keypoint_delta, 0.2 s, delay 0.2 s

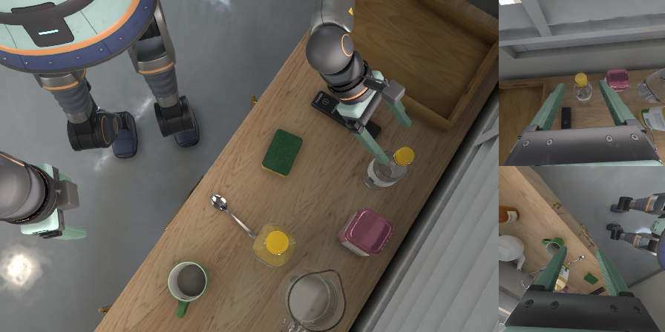R -261 690 85, 0 100 1, -19 -1 98, 59. L 251 781 222, 60 70 -39, -55 0 -84, 69. Camera 1039, 0 98 22, 100 0 0

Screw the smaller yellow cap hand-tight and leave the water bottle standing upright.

R500500500 L449620519552424476549423496
